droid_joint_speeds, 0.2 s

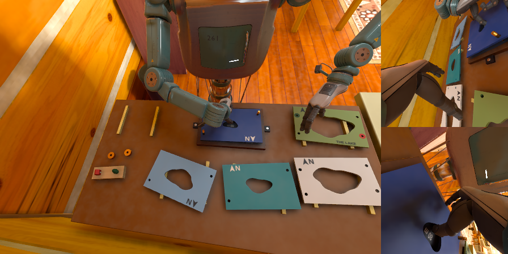R joints 55 7 -67 78 93 -94 -124, 335 48 33, -2 43 -90, -100 1 3, 37, tips 14 12 124, 15 83 125, 6 45 62. L joints 5 98 -29 132 16 -18 41, 415 327 139, 45 11 -89, -65 72 -24, 96, tips 15 12 123, 21 -106 124, 4 -106 125. Torso joints 377. Base. Camera 745 -11 722, -44 -16 -89, -11 99 -12

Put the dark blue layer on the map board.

[0.01, -0.01, 0.00, -0.02, 0.00, -0.01, -0.01, 0.77, -0.009, -0.083, 0.017, -0.010, 0.080, 0.015, 0.000, 0.000, 0.000, 0.00, 0.00, 0.00, 0.00, 0.00, 0.00, 0.00, 0.00, 0.000, 0.000, 0.000, 0.000, 0.000, 0.000, 0.000, 0.000, 0.000, 0.000, 0.000, 0.000, 0.00]
